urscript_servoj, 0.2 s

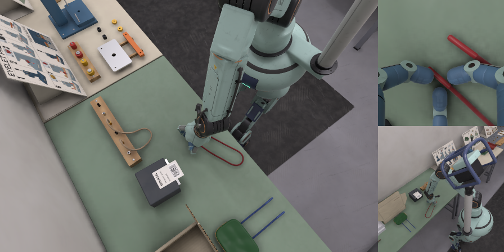R joints -19 38 118 -54 26 -41, 409 63 2, 11 -30 -95, -33 89 -32, 19, tips 0 -18 133, 16 8 131, -15 7 131. Torso joints 277. Base. Camera 602 326 856, -24 -33 -91, -76 65 -4
servoj([-0.3241, 0.6591, 2.0567, -0.9491, 0.4624, -0.7171])
rq_move(220)
set_thumb([0.000, -0.018, 0.133])
set_index([0.016, 0.008, 0.131])
set_middle([-0.015, 0.007, 0.131])
set_torso([0.277])
set_base([0.000, 0.000, 0.0000])

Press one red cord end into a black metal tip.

servoj([-0.3227, 0.6696, 2.0513, -0.9587, 0.4618, -0.7086])
rq_move(213)
set_thumb([0.000, -0.019, 0.132])
set_index([0.016, 0.012, 0.135])
set_middle([-0.016, 0.012, 0.134])
